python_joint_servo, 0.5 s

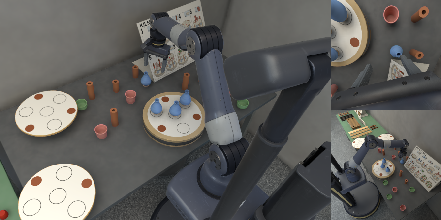R joints 13 50 54 5 78 -132, 619 -111 143, -2 9 -100, 89 46 2, 77. Torso joints 426. Base. Camera -151 501 974, 48 -44 -75, -61 -79 7
arm.servo_j([0.228, 0.874, 0.946, 0.083, 1.365, -2.298])
arm.gripper.move(0.077)
torso.move(0.426)
base.move(0.000, 0.000, 0.000)

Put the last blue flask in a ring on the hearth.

arm.servo_j([0.154, 0.986, 0.831, 0.001, 1.324, -2.320])
